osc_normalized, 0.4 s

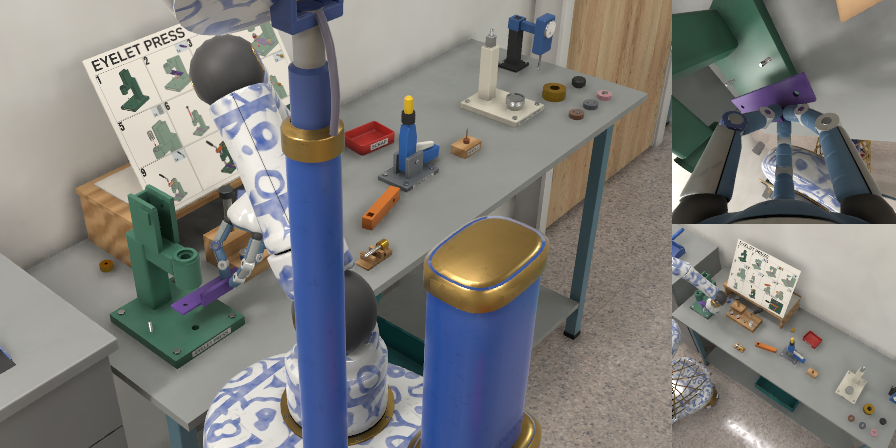R 399 -116 83, 5 50 -86, -86 -42 -29, 3, tips 0 -11 147, 7 3 146, -9 5 147. Base. Camera -576 682 1033, 56 -61 -56, -75 -67 -2

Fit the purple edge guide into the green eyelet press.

[0.141, 0.162, -0.055, -0.006, 0.023, -0.001, 1.00, 0.000, 0.000, 0.000, 0.000, 0.000, 0.000, 0.000, 0.000, 0.000, 0.000, 0.000, 0.000]
